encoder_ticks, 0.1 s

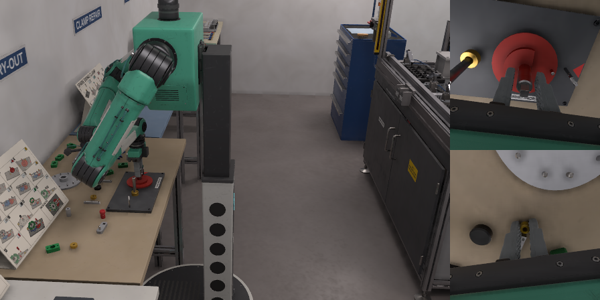R joints 54 25 -105 96 -130 66 -126, 420 -68 13, 0 1 -100, 49 -87 0, 13. L joints 33 13 -99 112 31 -94 99, 216 -46 68, 0 0 -100, -5 -100 0, 29. Torso joints 905. Base. Camera -230 1693 1009, 4 -90 -43, -100 -5 1
2657,2330,852,3138,574,2804,620,13,2420,2192,924,3323,2396,982,3178,29,905,0,0,2048

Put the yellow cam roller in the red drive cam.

2657,2330,852,3138,574,2804,620,0,2422,2193,928,3335,2400,970,3181,29,905,0,0,2048
